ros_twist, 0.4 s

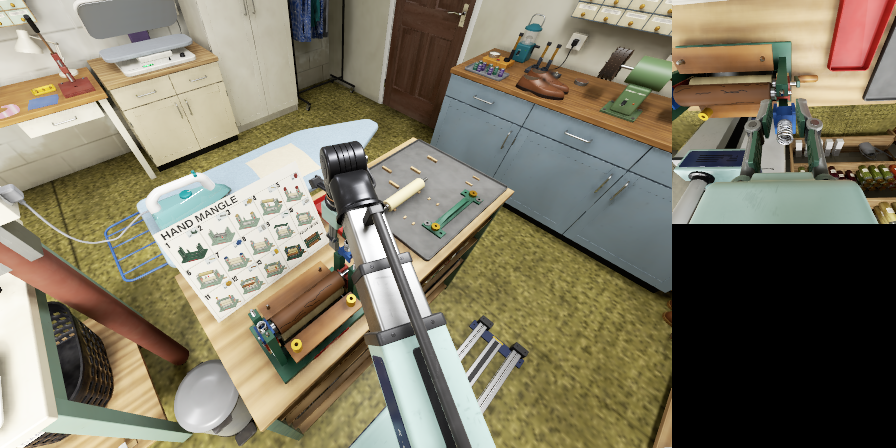R 270 528 243, 0 0 -100, 100 2 0, 30. Base. Head 50 50. Camera 4 229 778, 41 49 -77, 77 -64 0

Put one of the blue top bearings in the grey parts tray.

twist: {linear: {x: 0.209, y: 0.048, z: -0.015}, angular: {x: 0.00, y: 0.00, z: 0.00}}
gripper: {position: 0.010}
cmd_vel: {linear: {x: 0.000, y: 0.000}, angular: {z: 0.000}}
head: {pan: 0.00, tilt: 0.00}
